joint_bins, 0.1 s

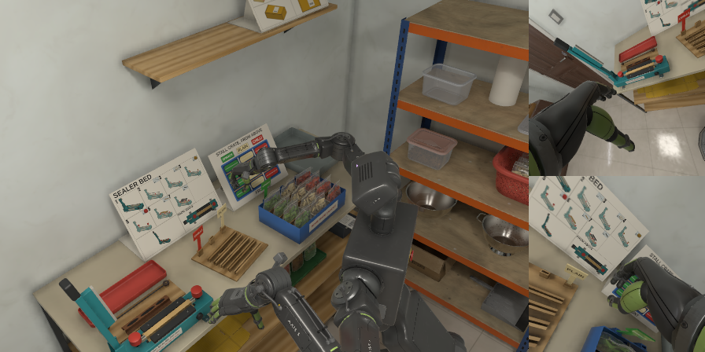R joints 95 53 -93 94 55 -68 64, 609 -302 203, 13 -3 -99, 96 -26 13, 21, tips 15 29 124, 24 65 126, 6 65 125, -10 40 66, -22 39 60. L joints 50 113 -15 131 106 -75 33, 309 360 344, 0 0 -100, -100 0 0, 96, tips 15 12 123, 21 -106 124, 4 -106 125, -13 -107 122, -28 -104 102. Torso joints 399. Base. Camera -59 1019 1361, 31 -74 -60, -93 -37 -4

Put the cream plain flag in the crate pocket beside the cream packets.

128 116 125 117 129 132 128 57 128 128 128 128 128 128 128 128 128 128 128 128 128 128 128 127 128 129 127 128 127 128 255 128 128 128 128 128 128 128 128 128 128 128 128 128 128 128 127 128 128 128
